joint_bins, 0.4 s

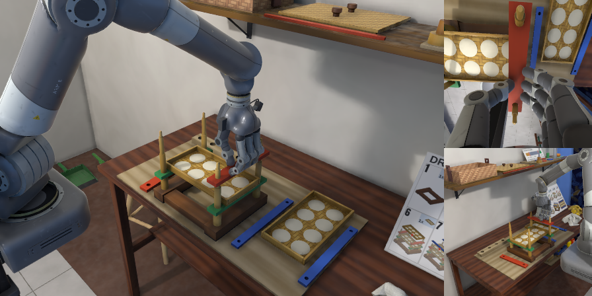R joints 62 27 46 105 -41 67 67, 524 -220 232, 0 0 -100, -3 -100 0, 12, tips 0 -19 176, 30 17 178, 0 17 178, -30 16 178. Torso joints 753. Camera -133 -742 786, 64 56 -52, 66 -75 2

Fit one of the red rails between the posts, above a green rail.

128 135 129 131 122 120 137 0 128 128 128 128 128 128 128 128 128 128 128 128 128
